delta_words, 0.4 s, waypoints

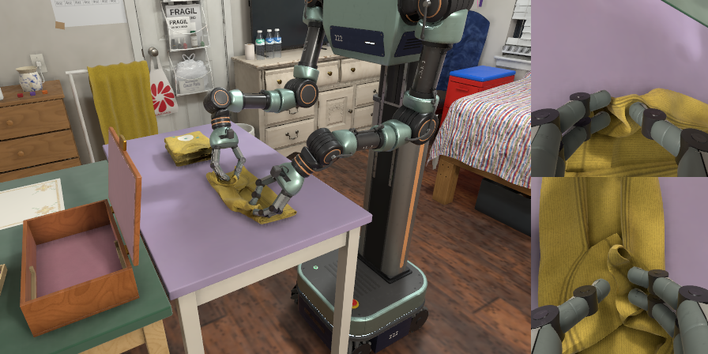R -124 526 1032, 16 86 -48, -89 -9 -45, 17, tips 0 -18 146, 12 16 147, -12 16 147. L -36 523 844, -73 68 -5, -43 -41 81, 17, tips 0 18 146, 12 -16 147, -12 -16 147. Base. Camera 563, -1 46 89, 100 3 0

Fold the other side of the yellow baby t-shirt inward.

R right 5 away 3 open 9t500496500i500505500m500505500 L right 1 up 2 near 6 open 10t500505500i500494500m500494500 B500500500
